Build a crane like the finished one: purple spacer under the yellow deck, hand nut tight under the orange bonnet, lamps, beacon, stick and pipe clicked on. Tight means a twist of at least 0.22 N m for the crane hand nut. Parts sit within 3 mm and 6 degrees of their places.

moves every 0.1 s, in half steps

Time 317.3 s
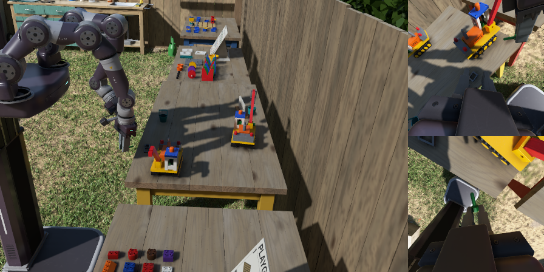C528 R428693579489599500560507420014e404573569 L427681622567569471430544444030e412578639

R539510486469562491500 L508490564546476514500
R540512487471562486500 L493498559542494532500
R540518487474562484500 L477504552534510548500
R539526488475558482500 L468508547527516555500
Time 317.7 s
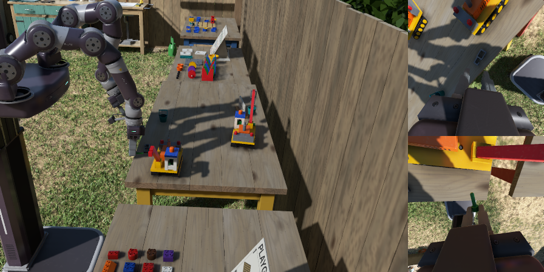C528 R437697576495598483517484403014e406580574 L425681635546589494419539457030e408563637

R534530490478552482500 L462510544521520554500
R529528492485536487500 L461512537514522553500
R521524494493518493500 L464516529510522548500
R510514496497506497500 L473516518506518538500
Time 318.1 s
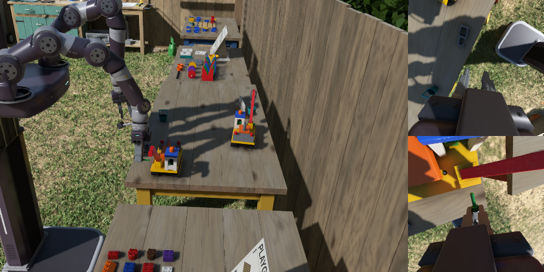C528 R444703575497597474493474404014e408590576 L417684643510600499404509474030e407557643

R501504499 L483512508503514527500
L490504504502508514500
L496500501
hold
